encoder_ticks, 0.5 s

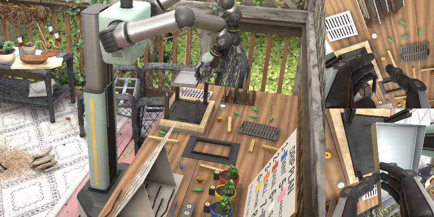R joints 113 1 -117 83 -70 52 -12, 445 22 237, -45 2 -89, -89 -3 45, 0, tips 0 -9 143, 23 6 146, 0 6 146, -23 6 146. L joints 126 18 -121 88 -72 34 -46, 578 119 314, 0 -1 -100, 92 -38 0, 23, tips 0 21 145, 23 -19 146, 0 -19 146, -23 -19 146. Torso joints 766. Base. Camera 801 -1949 1113, -24 85 -47, 96 28 2
3337,2063,712,2993,1248,2645,1906,0,0,-9,143,23,6,146,0,6,146,-23,6,146,3478,2249,667,3045,1230,2440,1522,23,0,21,145,23,-19,146,0,-19,146,-23,-19,146,766,0,0,2048

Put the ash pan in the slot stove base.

3334,2169,714,3126,1238,2596,1923,0,0,10,134,23,-12,136,0,-14,134,-23,-14,134,3478,2249,666,3044,1230,2440,1521,23,0,21,145,23,-20,147,0,-20,147,-23,-20,147,766,0,0,2048
